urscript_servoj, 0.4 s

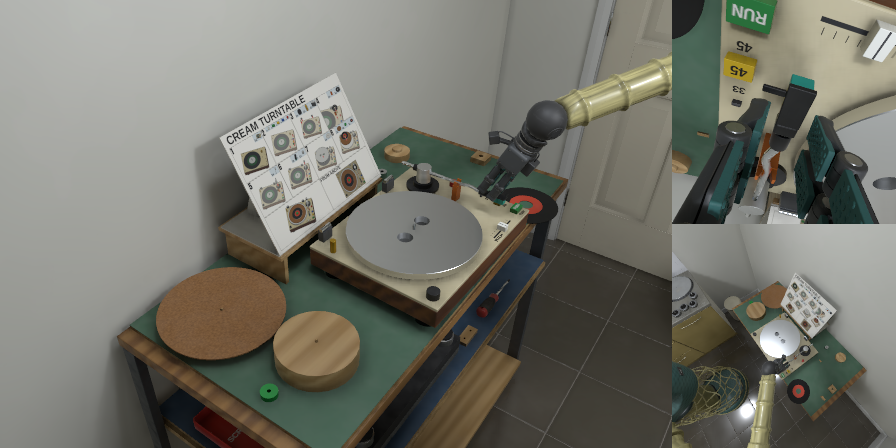R joints 118 61 53 117 75 59 59, 744 -333 174, 41 1 -91, 1 100 1, 32. Torso joints 718. Base. Camera 251 925 1042, 49 -63 -60, -79 -61 -1
servoj([2.0659, 1.0695, 0.9192, 2.0337, 1.3165, 1.0236, 1.0366])
rq_move(182)
set_torso([0.718])
set_base([0.000, 0.000, 0.0000])

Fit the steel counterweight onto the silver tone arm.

servoj([2.1088, 1.0730, 0.9321, 2.0327, 1.3667, 1.0577, 1.0081])
set_base([0.000, 0.000, -0.0001])
